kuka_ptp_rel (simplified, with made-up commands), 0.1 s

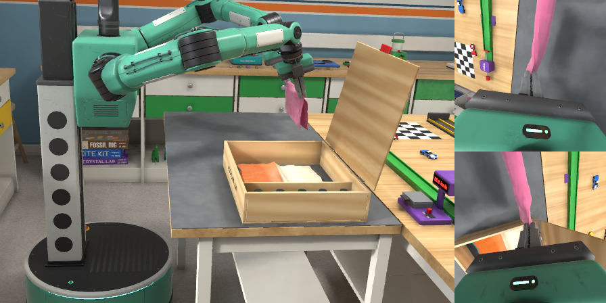R joints 121 47 -110 92 -79 74 -47, 684 -277 232, 34 9 -93, 94 -2 34, 2. L joints 118 8 -108 76 -76 71 -25, 686 -57 230, 34 -9 -93, -94 1 -34, 2. Torso joints 465. Base. Camera 195 -1975 628, 14 93 -33, 99 -13 5

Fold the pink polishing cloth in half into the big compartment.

R: GRIP(0.3)
L: PTP_REL {A1 0.03, A2 0.05, A3 0.00, A4 0.09, A5 -0.01, A6 0.00, A7 0.04}
L: GRIP(0.0)
